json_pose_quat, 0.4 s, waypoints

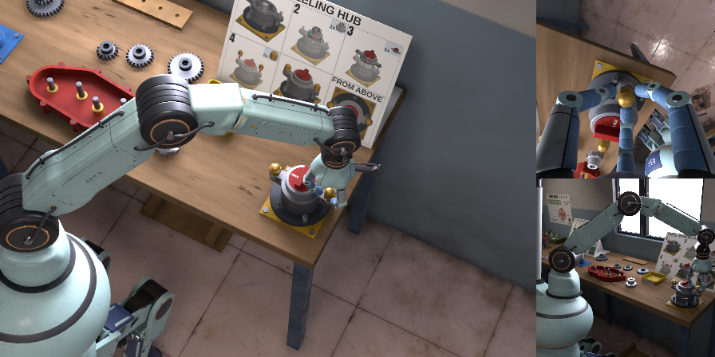R 399 -433 116, 0 1 -100, -100 8 0, 29, tips 0 -23 146, 20 11 147, -18 12 146. Base. Camera -426 -791 1834, 40 25 -88, 54 -84 1
{"arm": {"position": [0.399, -0.433, 0.116], "rotation": [0.002, -0.680, 0.733, 0.004], "gripper": 0.029, "thumb": [0.000, -0.023, 0.146], "index": [0.020, 0.011, 0.147], "middle": [-0.018, 0.012, 0.146]}, "base": [0.000, 0.000, 0.000]}

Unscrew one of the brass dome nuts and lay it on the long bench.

{"arm": {"position": [0.399, -0.433, 0.115], "rotation": [-0.002, -0.688, 0.726, 0.002], "gripper": 0.017, "thumb": [0.000, -0.012, 0.146], "index": [0.010, 0.006, 0.147], "middle": [-0.011, 0.006, 0.147]}}
